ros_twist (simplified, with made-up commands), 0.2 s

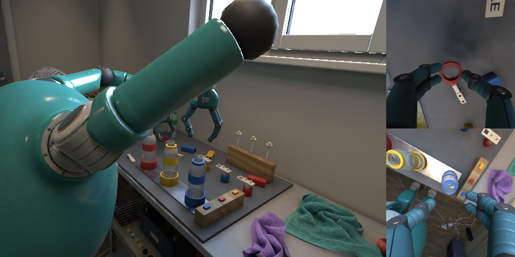R 384 -157 271, 0 -2 -100, 51 -86 2, 51, tips 0 -35 145, 12 33 146, -12 33 147. L 546 276 87, -3 0 -100, 99 -13 -3, 33, tips 0 27 145, 12 -22 146, -12 -23 146. Base. Camera -105 -641 510, 65 70 -31, 75 -66 8

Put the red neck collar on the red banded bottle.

right_twist: {linear: {x: 0.000, y: 0.000, z: 0.000}, angular: {x: 0.00, y: 0.00, z: 0.00}}
right_gripper: {position: 0.051}
right_thumb: {thumb_x: 0.000, thumb_y: 0.000, thumb_z: 0.000}
right_index: {index_x: 0.000, index_y: 0.000, index_z: 0.000}
right_middle: {middle_x: 0.000, middle_y: 0.000, middle_z: 0.000}
left_twist: {linear: {x: 0.000, y: 0.000, z: 0.000}, angular: {x: 0.00, y: 0.00, z: 0.00}}
left_gripper: {position: 0.019}
left_thumb: {thumb_x: 0.000, thumb_y: 0.000, thumb_z: 0.000}
left_index: {index_x: 0.000, index_y: 0.000, index_z: 0.000}
left_middle: {middle_x: 0.000, middle_y: 0.000, middle_z: 0.000}
cmd_vel: {linear: {x: 0.000, y: -0.001}, angular: {z: 0.11}}
